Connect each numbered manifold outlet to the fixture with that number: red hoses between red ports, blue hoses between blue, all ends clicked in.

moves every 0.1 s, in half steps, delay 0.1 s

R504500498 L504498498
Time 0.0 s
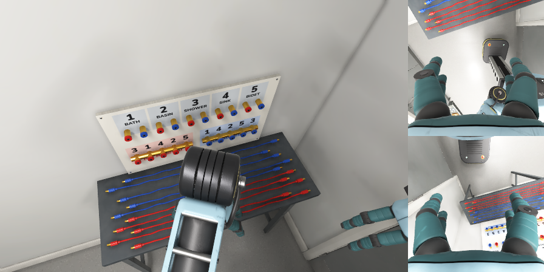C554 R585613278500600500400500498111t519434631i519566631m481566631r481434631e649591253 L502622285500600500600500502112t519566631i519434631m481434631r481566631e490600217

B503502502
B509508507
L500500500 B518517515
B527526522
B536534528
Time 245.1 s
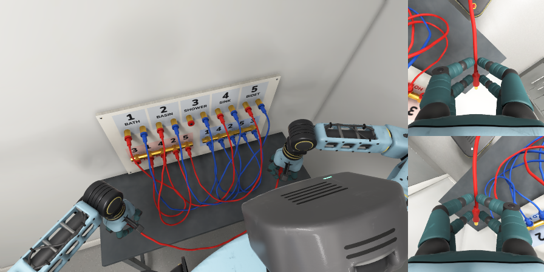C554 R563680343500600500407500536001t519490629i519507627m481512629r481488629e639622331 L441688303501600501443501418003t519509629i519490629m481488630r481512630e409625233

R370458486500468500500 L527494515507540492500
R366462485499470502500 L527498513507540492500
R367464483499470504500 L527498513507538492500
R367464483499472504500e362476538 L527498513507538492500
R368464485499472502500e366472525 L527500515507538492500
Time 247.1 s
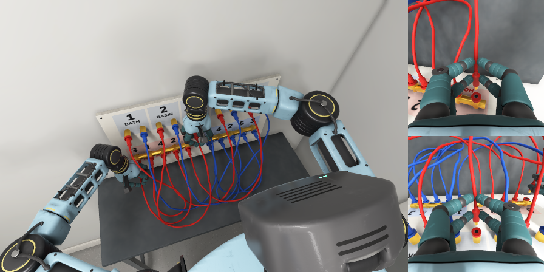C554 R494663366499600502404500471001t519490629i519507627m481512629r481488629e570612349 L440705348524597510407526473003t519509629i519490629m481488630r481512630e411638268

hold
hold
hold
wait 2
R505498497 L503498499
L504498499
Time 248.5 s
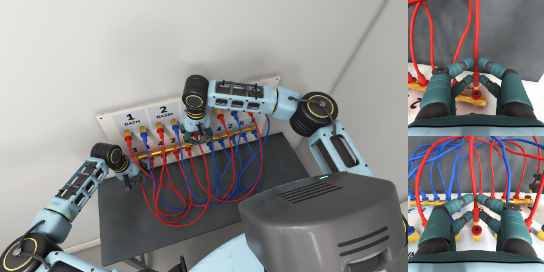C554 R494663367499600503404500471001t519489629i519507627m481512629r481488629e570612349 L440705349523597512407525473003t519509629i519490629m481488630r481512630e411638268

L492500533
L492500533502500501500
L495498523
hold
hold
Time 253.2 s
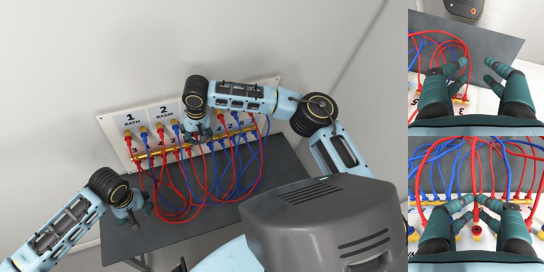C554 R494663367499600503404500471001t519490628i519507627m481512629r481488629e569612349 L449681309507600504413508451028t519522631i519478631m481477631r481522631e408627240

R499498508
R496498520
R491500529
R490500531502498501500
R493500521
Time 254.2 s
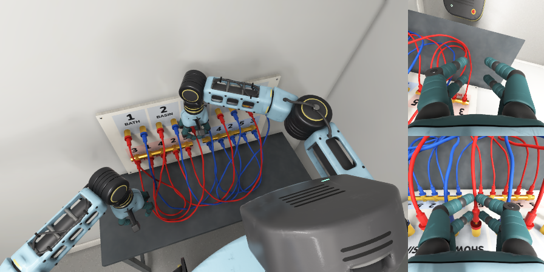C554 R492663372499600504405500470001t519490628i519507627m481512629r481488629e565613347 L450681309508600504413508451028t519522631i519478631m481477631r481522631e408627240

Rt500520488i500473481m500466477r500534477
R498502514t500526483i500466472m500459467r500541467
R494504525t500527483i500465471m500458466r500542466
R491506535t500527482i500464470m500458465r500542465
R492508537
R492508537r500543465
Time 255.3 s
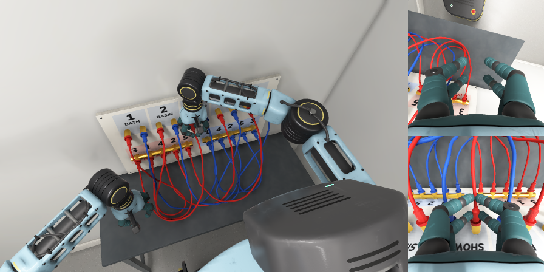C554 R491663375499600504405500470000t519490628i519507627m481511629r481488629e562615346 L450680308508600504413508451028t519522631i519478631m481477631r481522631e408627241

R507498490
hold
hold
hold
hold
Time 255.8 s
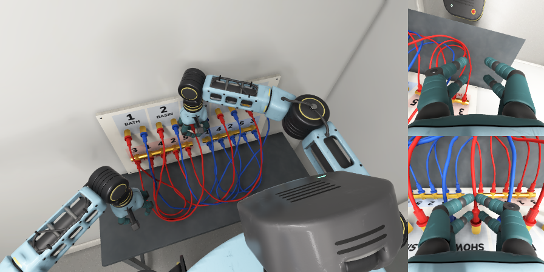C554 R491663374499600504405500470000t519490628i519507627m481511629r481488629e565614348 L449681309508600504413508451028t519522631i519478631m481477631r481522631e408627240

R504498493i500465471m500459466r500542466
R504498495t500519489i500474482m500467478r500533478
Rt500502499i500495498m500490495r500511495
R504496493t500490502i500513503m500508501r500493501 Lt500506500i500495500m500495500r500505500
R510480480498502499500t500475503i500529504m500524502r500477502e504488499 Lt500518500i500483500m500483500r500517500
R520462464498506499500t500458501i500546502m500540500r500461500e520478502 Lt500529500i500471500m500472500r500529500
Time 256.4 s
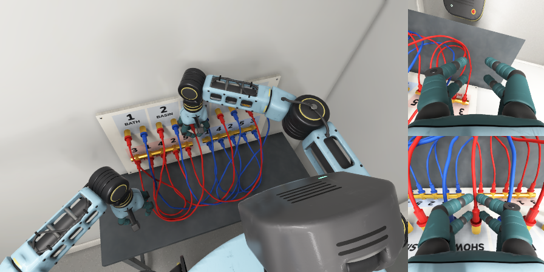C554 R491663374499600504405500470008t519486629i519510628m481514630r481485630e565614347 L450681309508600504413508451032t519525631i519476631m481476631r481524631e408627240

R542454440496516501500t500463500i500541501m500540499r500459499e549470509 Lt500525500i500473500m500474500r500526500
R566460418494526500500t500478499i500525500m500525499r500474499e573474515 L503498499t500516499
R594470416494532500500t500493500m500510500r500489500e598478516 L498492499499498502500m500491499
R613478427494532498500i500502500 L492482498499494502500
R628486453494526498500 L482474496499492502500
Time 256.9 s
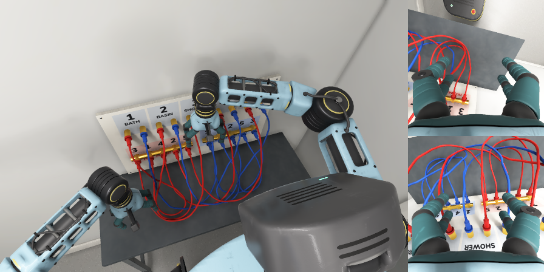C554 R503655360499600502401499485090t519446631i519553631m481553631r481446631e577609349 L449680309507600504414508450089t519553631i519448632m481448631r481552631e408627240

R638492475496522499500r500501500 L477466495499488502500r500501500
R643496493496518499500 L472462495497488503500
R644500502497516497500e631510478 L470460495497486503500
R643500505497514497500e628512467 L470458495497486503500
R643500506499514497500e625512456 L470458495499486504500
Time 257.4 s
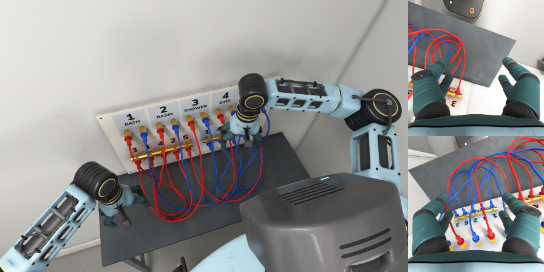C554 R531654356499600501400499500090t519447631i519553631m481553631r481447631e605609349 L443673308506600503418506443090t519553631i519447631m481447631r481553631e408625238

R643500506499514497500 L471458493497486503500
R645500506499514497500 L471458493499486504500
R645500506499514497500 L471460493497486503500
R643502505499514497500 L470460495499486504500
R643502506499514497500 L470460495497486503500
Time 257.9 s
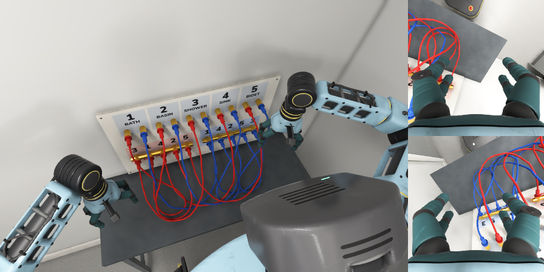C554 R561654358499600500400499510090t519447631i519553631m481553631r481447631e631614337 L436664307503600502425504434090t519553631i519447631m481447631r481553631e408624236

R641502505499514497500 L470460495497486503500
R635500505501514498500 L470462495497488503500
R622500505501512498500 L473466493499488504500
R594500502501510498500 L480474496499492504500
R565500502 L487482496499494504500
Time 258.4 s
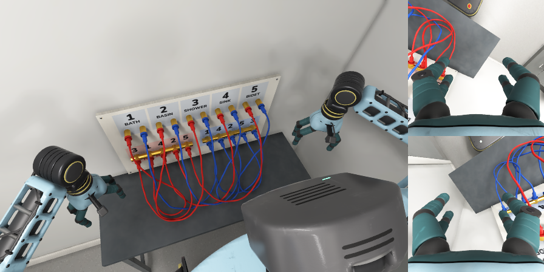C554 R589654359499600500402499519090t519447631i519553631m481553631r481447631e648621318 L430656306501600501431502427090t519553631i519447631m481447631r481553631e408623236

R535500501499504497500 L492490498
hold
hold
hold
hold
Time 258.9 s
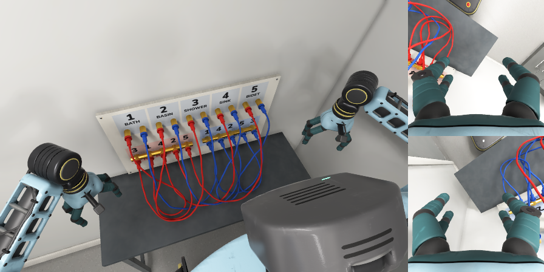C554 R596654360500600500402500522090t519447631i519553631m481553631r481447631e651623312 L429654306500600500432500426090t519553631i519447631m481447631r481553631e408623236

hold
hold
R499500497
L499500497
hold
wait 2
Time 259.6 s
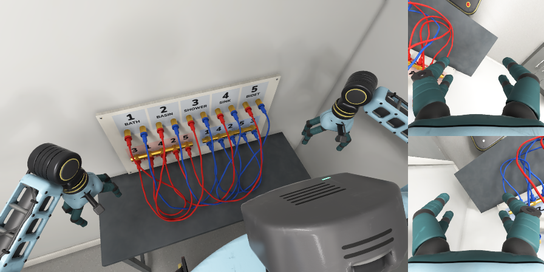C554 R595654360500600500402500522090t519447631i519553631m481553631r481447631e651623312 L428654306500600500432500426090t519553631i519447631m481447631r481553631e408623236

hold
hold
hold
hold
hold
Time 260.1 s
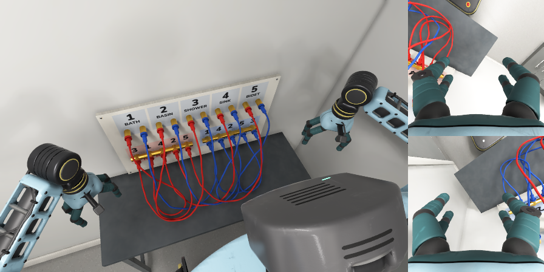C554 R595654360500600500402500522090t519447631i519553631m481553631r481447631e651623312 L428654306500600500432500426090t519553631i519447631m481447631r481553631e408623236

hold
hold
hold
hold
hold
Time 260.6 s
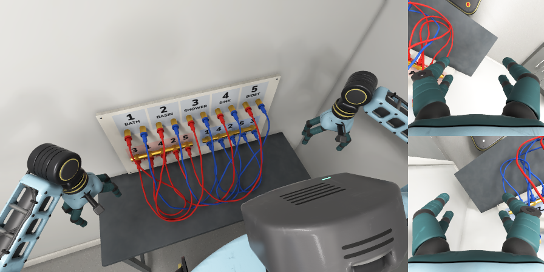C554 R595654360500600500402500522090t519447631i519553631m481553631r481447631e651623312 L428654306500600500432500426090t519553631i519447631m481447631r481553631e408623236

done
